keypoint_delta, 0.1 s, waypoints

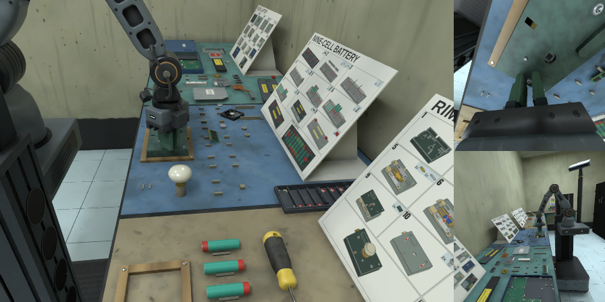R -129 382 672, 0 100 -1, 58 0 82, 13. Base. Camera 1225, 2 51 86, 100 -4 0

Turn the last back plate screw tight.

R500500500500500500500500500 B499500500
